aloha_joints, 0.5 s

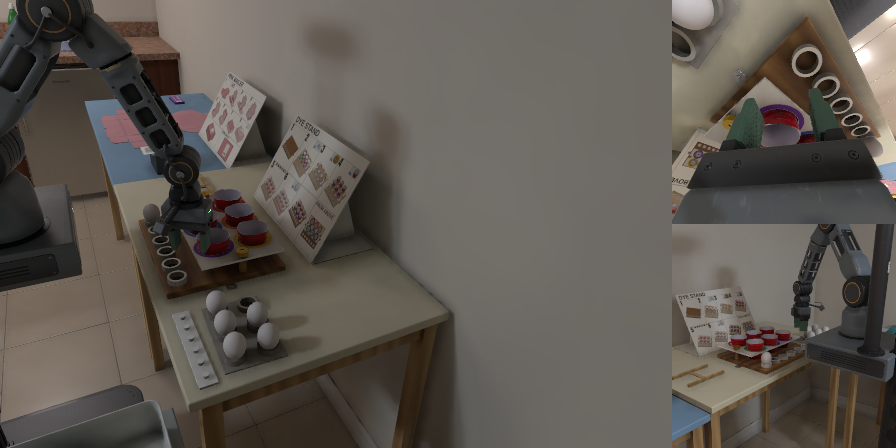R joints 18 29 126 2 25 -77, 402 -105 118, 0 1 -100, -85 53 1, 55. Torso joints 595. Base. Camera 220 -1051 705, 44 75 -49, 88 -48 6
[0.306, 0.502, 2.200, 0.031, 0.442, -1.347, 0.58, 0.595, 0.000, 0.000, 0.000]

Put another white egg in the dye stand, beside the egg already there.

[0.545, 0.663, 1.968, 0.005, 0.509, -1.554, 0.58, 0.595, 0.000, 0.000, 0.000]
